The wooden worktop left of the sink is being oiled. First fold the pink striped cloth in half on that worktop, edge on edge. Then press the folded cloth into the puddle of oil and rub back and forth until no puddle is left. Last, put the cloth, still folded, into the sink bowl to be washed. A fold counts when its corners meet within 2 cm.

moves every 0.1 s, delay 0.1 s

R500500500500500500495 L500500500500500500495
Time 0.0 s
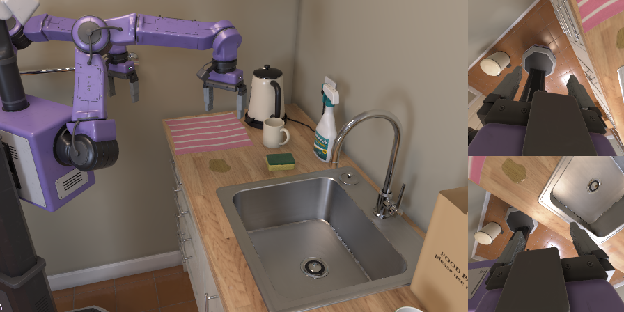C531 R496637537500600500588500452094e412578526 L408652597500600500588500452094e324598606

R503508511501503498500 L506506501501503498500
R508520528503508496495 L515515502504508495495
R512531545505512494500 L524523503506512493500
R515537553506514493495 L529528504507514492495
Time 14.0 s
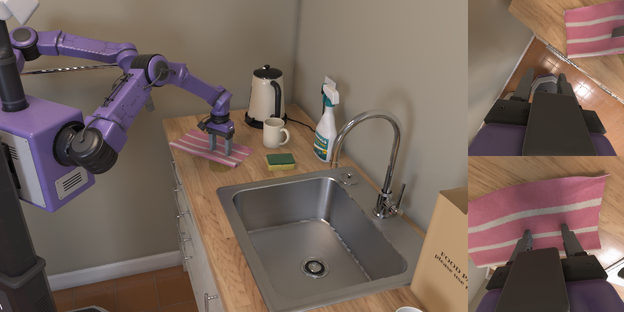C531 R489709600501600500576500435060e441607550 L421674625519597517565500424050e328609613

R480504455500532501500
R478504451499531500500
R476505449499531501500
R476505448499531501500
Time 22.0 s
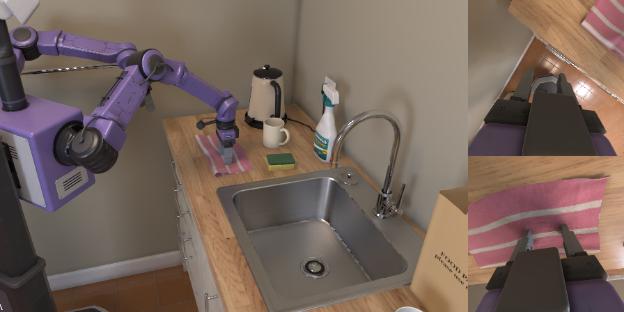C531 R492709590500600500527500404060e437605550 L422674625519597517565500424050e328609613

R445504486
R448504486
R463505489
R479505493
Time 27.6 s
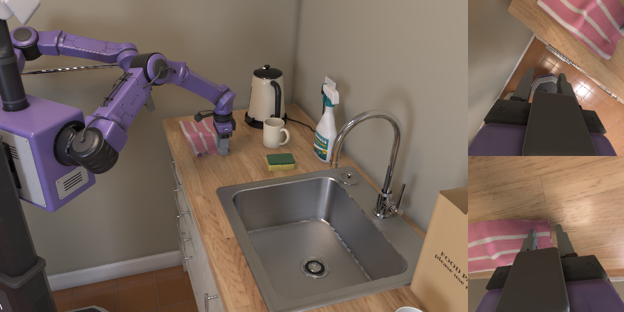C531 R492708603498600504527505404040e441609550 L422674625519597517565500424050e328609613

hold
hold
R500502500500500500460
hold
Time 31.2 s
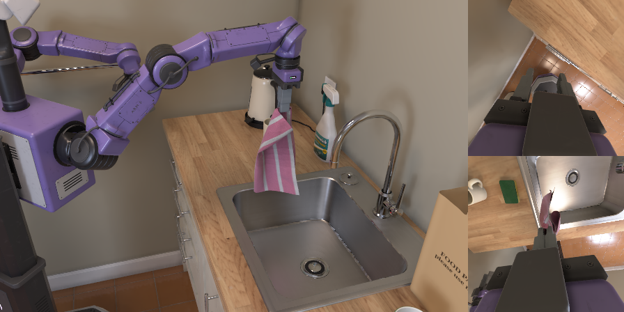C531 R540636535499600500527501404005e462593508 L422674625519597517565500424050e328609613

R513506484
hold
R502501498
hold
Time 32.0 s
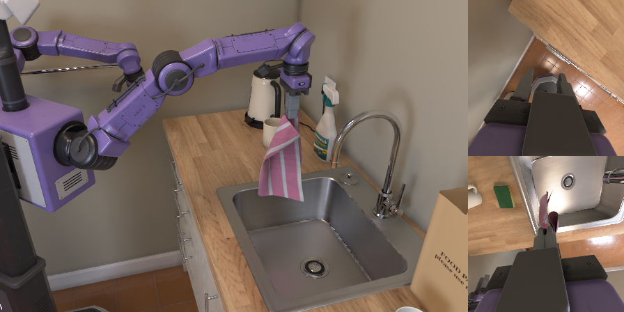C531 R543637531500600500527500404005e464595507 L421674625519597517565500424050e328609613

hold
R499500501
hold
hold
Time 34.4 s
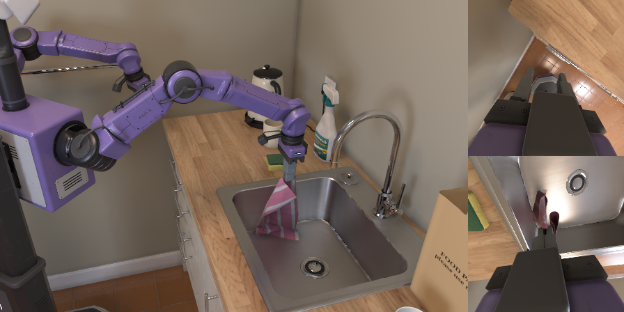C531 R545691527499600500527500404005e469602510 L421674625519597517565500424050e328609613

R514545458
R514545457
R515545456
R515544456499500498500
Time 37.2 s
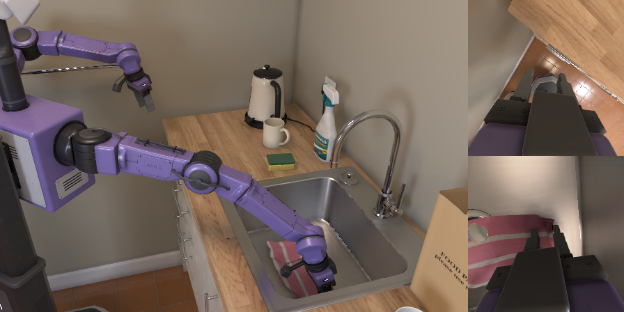C531 R569748463530595494526486404030e482652482 L421674625519597517565500424050e328609613

R498471503500500500507e503464504
R496457505501500500500e501450504 Le500500500
R493448504501500501517
R488443504502500503500
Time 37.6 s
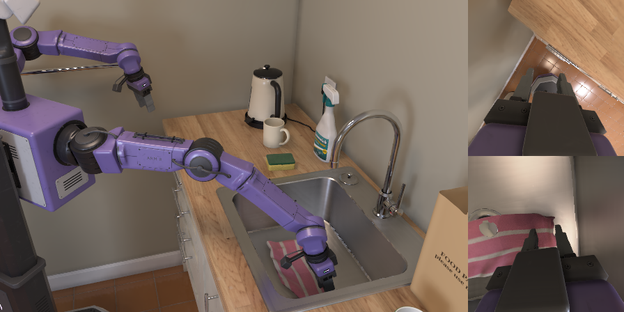C531 R568737465530595495526487404054e483638483 L421674625519597517565500424050e328609613

R482440503503500505520
R478438503505500507500
R475436503505500508520
R474435503506500508500
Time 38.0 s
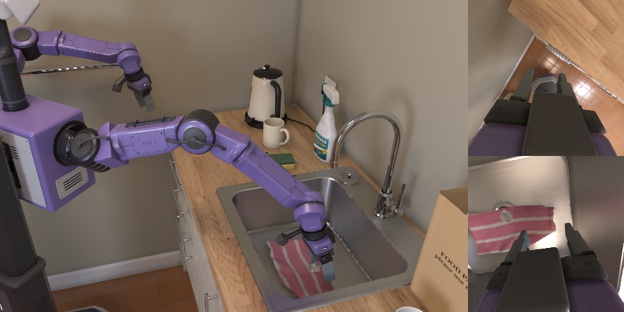C531 R563720466525597499527492404088e481624484 L422674625519597517565500424050e328609613

R474437504506499508500
R480452503504499506500
R488472502
hold
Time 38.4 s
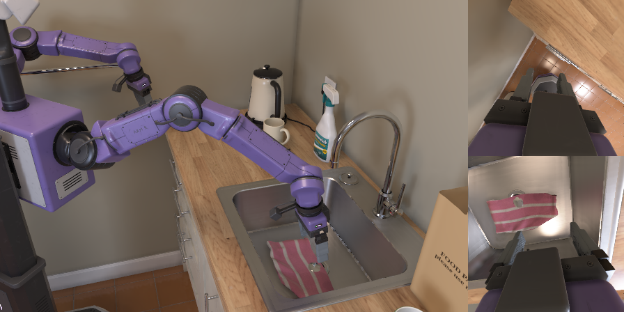C531 R555700467518598505528499404094e473607483 L421674625519597517565500424050e328609613

R499498501500500502500
hold
hold
hold
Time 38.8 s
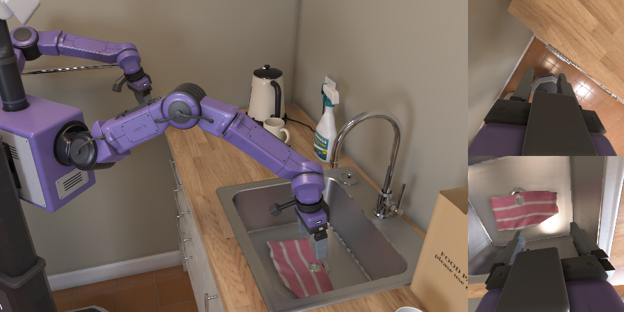C531 R555699467516599505528500404094e473607483 L422674625519597517565500424050e328609613

R507518501498500497481
R515536502497500494462
R520552502495500492500
R523555502495501490481
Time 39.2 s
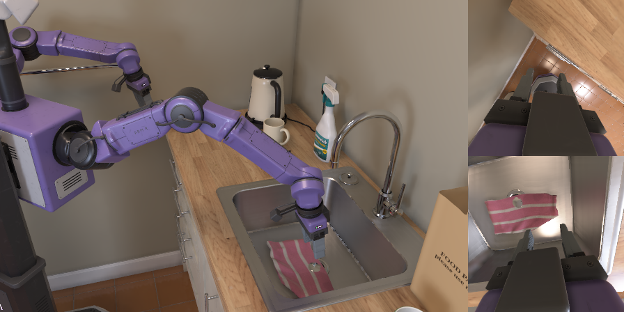C531 R557706468520598502528497404056e475610484 L421674625520597517565500424050e328609613

R523556501494501490500
R522555501494500490481
R522555502494500490500
R522555502495500490488
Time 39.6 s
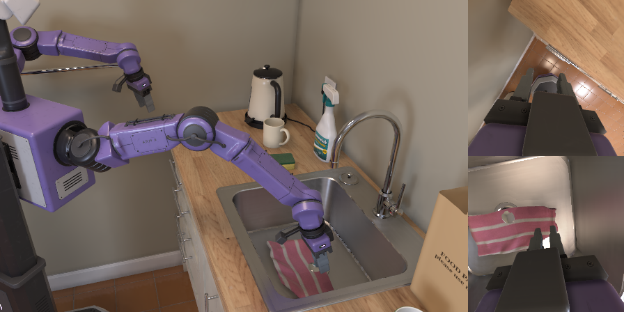C531 R566727468531595495526486405018e482627486 L421674625519597517565500424050e328609613

R522553501495501490500
R520549500495501491495
R514540499496501493500
R508530498
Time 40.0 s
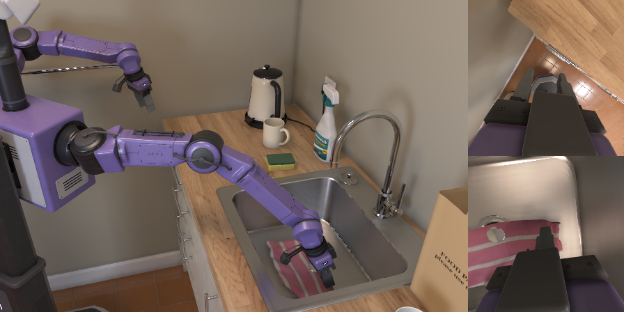C531 R572744469539591489524478405000e484644488 L422674625519597517565500424050e328609613

R504522498
R502517497500500498500
R502511494500500497500
R503506489499500496500
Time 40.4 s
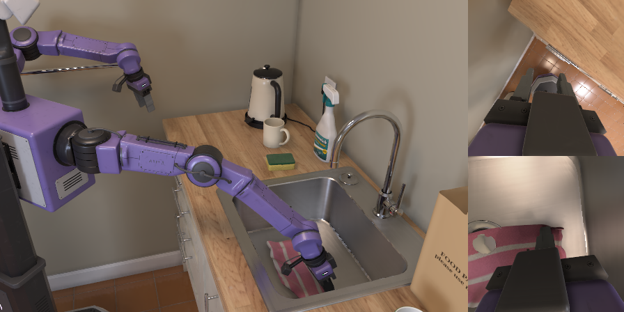C531 R573750467542590488523477405000e483652488 L421674625519597517565500424050e328609613

R503502485498499495500
R504502482497500495500
R505502481497500495500
R505502482497500495500
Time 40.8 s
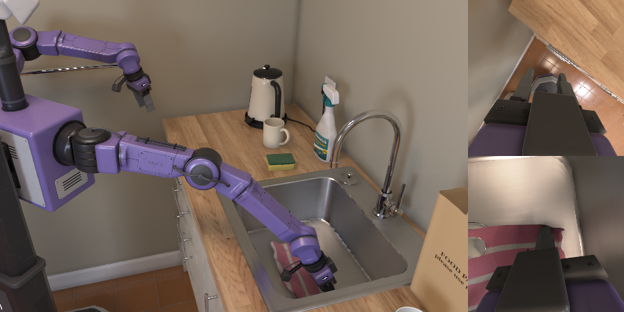C531 R575750463547587486522473406000e483653486 L421674625519597517565500424050e328609613

R503502487498500496500
hold
hold
R500503498
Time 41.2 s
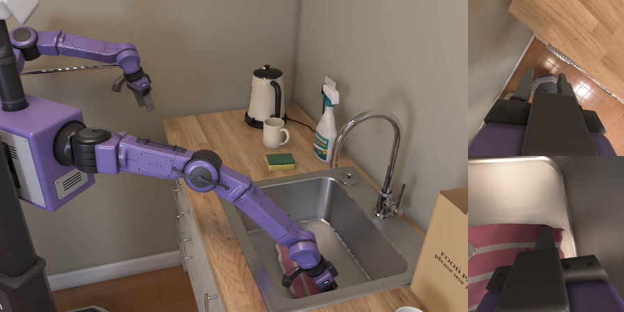C531 R575750460550585485521471406000e483653484 L421674625519597517565500424050e328609613

hold
hold
hold
R499487502
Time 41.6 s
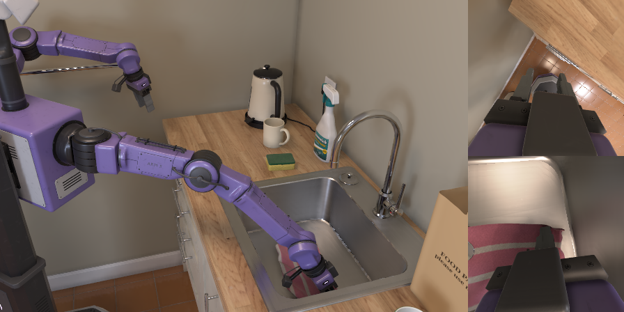C531 R576750460550585485521471406000e483653484 L421674625520597517565500424050e328609613

R497470504500500501516e503462506 Le499500500
R493453507502499504500e501445507
R485443507504500507537
R477437507506500511500
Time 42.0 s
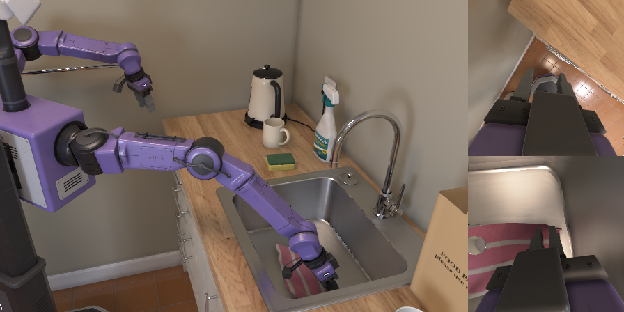C531 R575741462548586486522473406030e483644486 L422674625519597517565500424050e328609613

R471435507508500514525
R467435507509500516500
R465435507509500518526
R464434508509500518500
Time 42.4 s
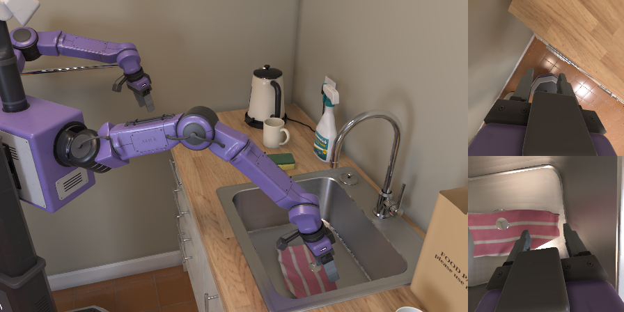C531 R564717465533594496526487404094e479618486 L422674625519597517565500424050e328609613

R465436508509499518500
R474452506507499513500
R485473503504500508500
hold
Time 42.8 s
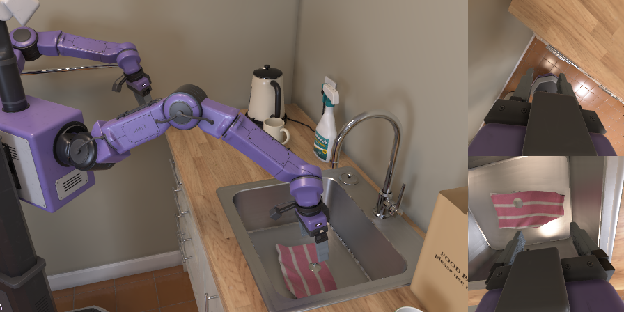C531 R555700467518598504528499404094e473607485 L421674625519597517565500424050e328609613

hold
hold
hold
hold
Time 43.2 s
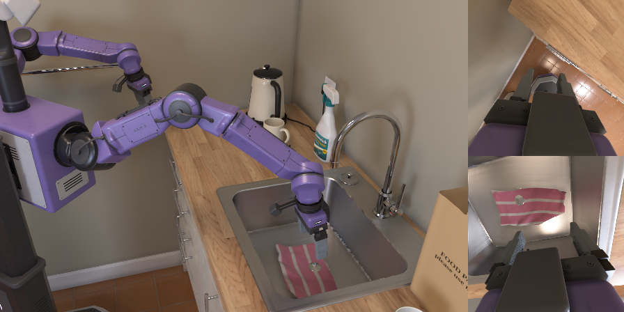C531 R555699467517598505527500404094e473607485 L422674625519597517565500424050e328609613

R504514518501500497477
R510529535502500493460
R514541549503500491467
R515543554503500489470
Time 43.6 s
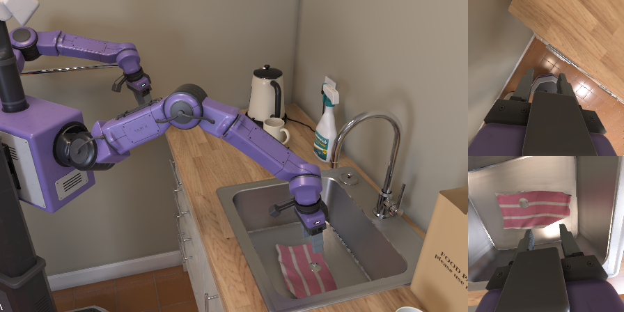C531 R557705474521598506527500404047e474608486 L421674625519597517565500424050e328609613

R515543555503500489500
R514543554504500489485
R513543551503500490500
R513544548503500491494
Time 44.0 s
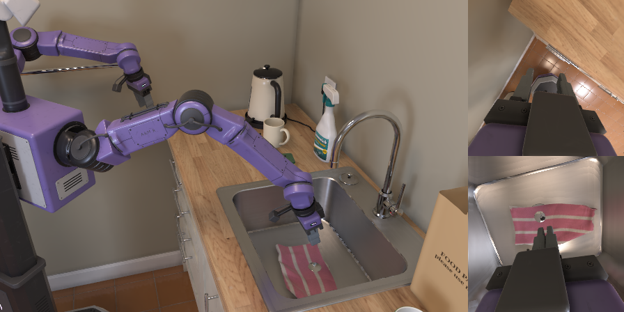C531 R562721494533594509527500404006e479617493 L421674625519597517565500424050e328609613

R512544543502500492500
R510545538502500494500
R508545533
R507544528
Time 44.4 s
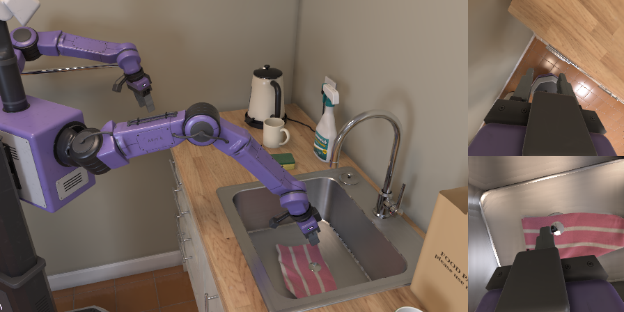C531 R566736507540591511527500404000e482629499 L421674625519597517565500424050e328609613

R506539523
R505532519
R505523516
R506515514
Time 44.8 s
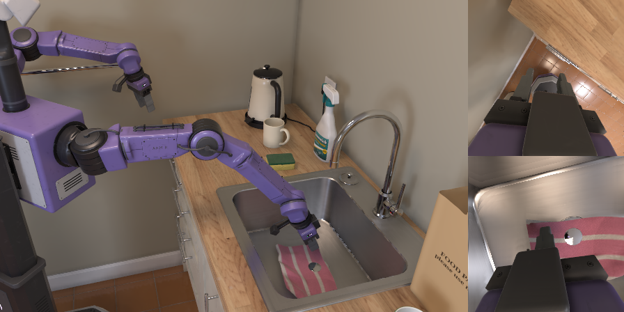C531 R568747513540591511527500404000e483640503 L422674625519597517565500424050e328609613

R507508514
R507503514
R508501515
R508500515
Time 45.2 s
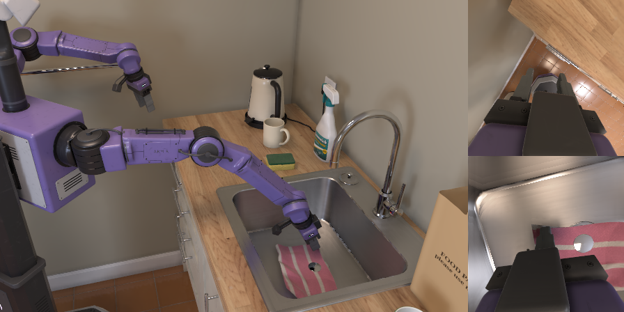C531 R571750519540591511527500404000e483648506 L421674625519597517565500424050e328609613

R508500516
R509500515
R509500515
R508500515
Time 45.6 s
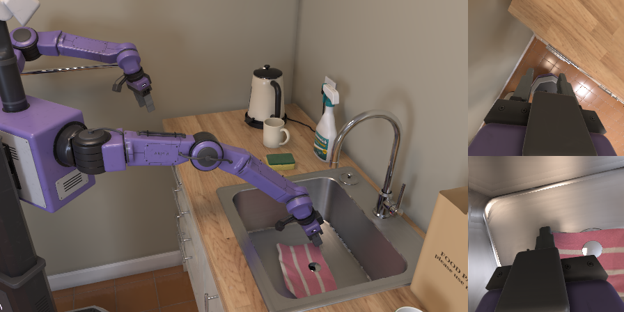C531 R574750524540591511527500404000e482654509 L421674625519597517565500424050e328609613

R505500511
hold
hold
hold
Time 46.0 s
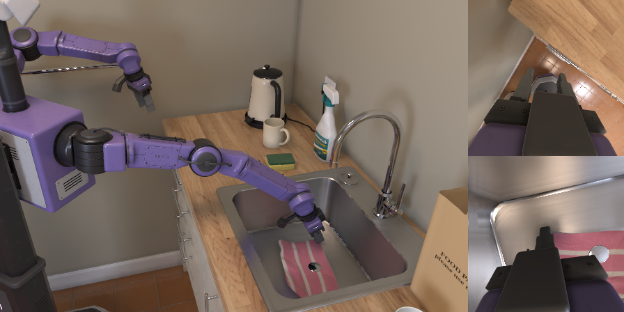C531 R575750526540591511527500404000e481658510 L421674625519597517565500424050e328609613

hold
R499483499
R497465496500500500514
R491451487499500502500
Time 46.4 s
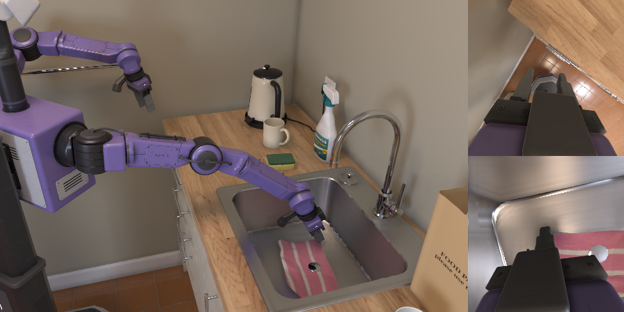C531 R575748526540591511527500404000e481657510 L422674625519597517565500424050e328609613

R483448477499500504526e501429493
R476448467498500507500
R471450460498500509519
R468451457497500510500
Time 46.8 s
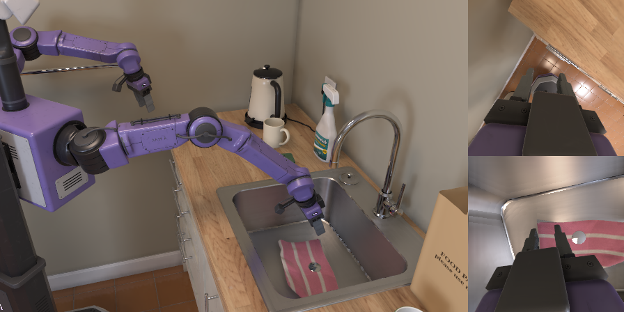C531 R570731519537592511528500404048e482634508 L421674625519597517565500424050e328609613

R467451456497500510520
R467450455496500510500
R467450455496500510520
R468450455496500510500
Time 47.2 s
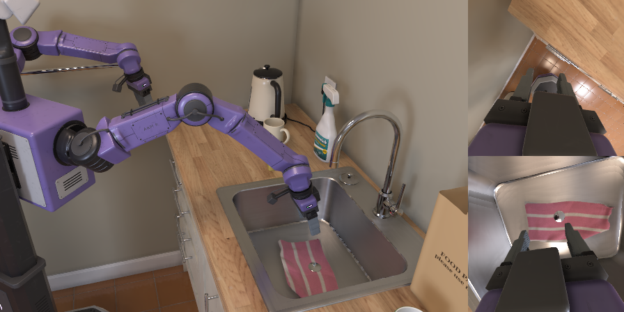C531 R559714505527596508528500404088e477614501 L421674625519597517565500424050e328609613

R470453457497500510500
R478466469
R488481483
hold
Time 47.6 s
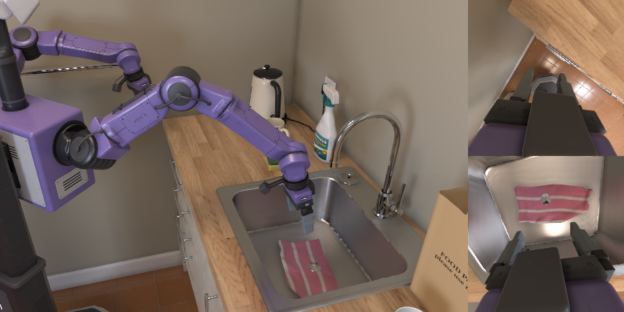C531 R549700492517598506528501404094e470600495 L421674625519597517565500424050e328609613

hold
hold
hold
R499499499
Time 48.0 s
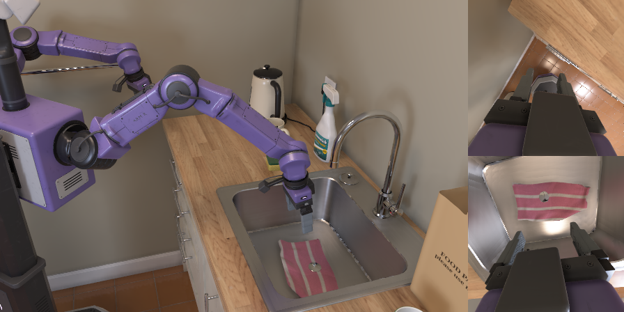C531 R550700492517598505528500404094e470600496 L422674625519597517565500424050e328609613

hold
hold
hold
hold
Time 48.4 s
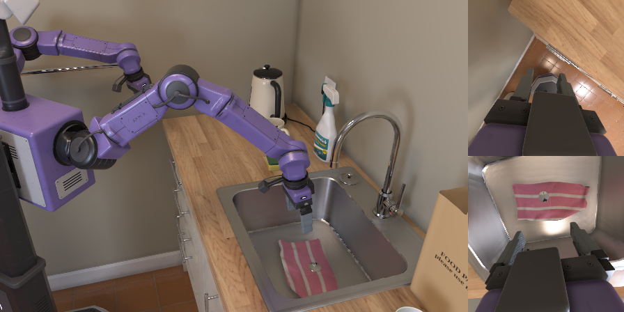C531 R549699492517598505528500404094e470600496 L421674625519597517565500424050e328609613

hold
hold
hold
hold
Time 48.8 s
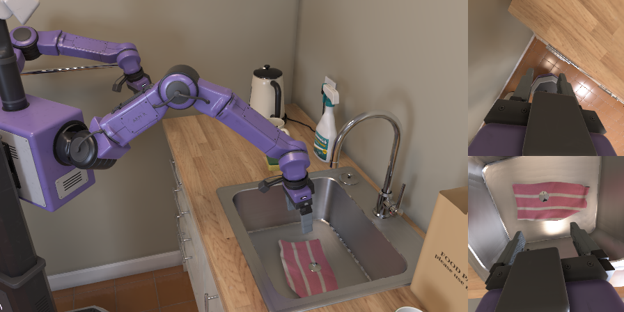C531 R549699492517598505528500404094e470600496 L421674625519597517565500424050e328609613

hold
hold
hold
hold
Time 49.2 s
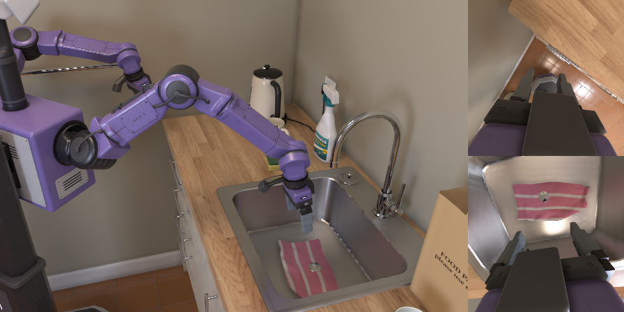C531 R549699492517598505528500404094e470600496 L421674625519597517565500424050e328609613

done
